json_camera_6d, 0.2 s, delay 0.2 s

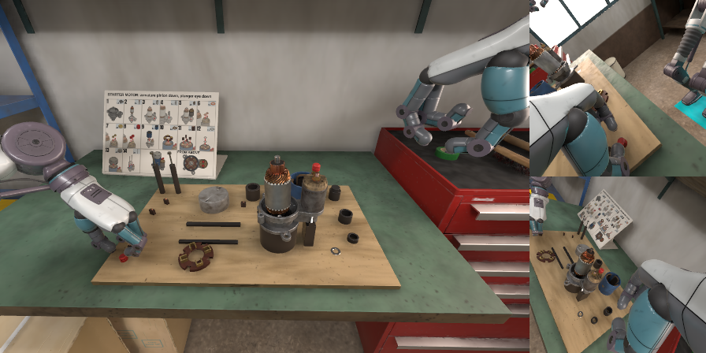R 248 -41 336, 0 85 52, -52 -44 73, 7, tips 24 39 134, 26 78 136, 9 54 93. L -308 163 506, 0 85 52, -98 -10 16, 12, tips 24 -35 133, 26 -81 135, 9 -54 92. Base. Camera 436, 0 -86 -52
{"right": {"position": [0.248, -0.041, 0.336], "rotation": [-0.856, 0.268, -0.442, -0.517, -0.445, 0.731], "gripper": 0.007, "thumb": [0.024, 0.039, 0.134], "index": [0.026, 0.078, 0.136], "middle": [0.009, 0.054, 0.093]}, "left": {"position": [-0.308, 0.163, 0.506], "rotation": [-0.189, 0.511, -0.838, -0.982, -0.099, 0.161], "gripper": 0.012, "thumb": [0.024, -0.035, 0.133], "index": [0.026, -0.081, 0.135], "middle": [0.009, -0.054, 0.092]}, "base": [0.000, 0.000, 0.000]}

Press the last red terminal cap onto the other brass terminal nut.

{"right": {"position": [0.247, -0.041, 0.336], "rotation": [-0.856, 0.268, -0.442, -0.517, -0.444, 0.731], "gripper": 0.007, "thumb": [0.024, 0.039, 0.134], "index": [0.026, 0.078, 0.136], "middle": [0.009, 0.054, 0.093]}, "left": {"position": [-0.308, 0.182, 0.517], "rotation": [-0.189, 0.513, -0.837, -0.982, -0.098, 0.162], "gripper": 0.013, "thumb": [0.024, -0.035, 0.133], "index": [0.025, -0.082, 0.135], "middle": [0.009, -0.054, 0.092]}, "base": [0.000, 0.000, 0.000]}
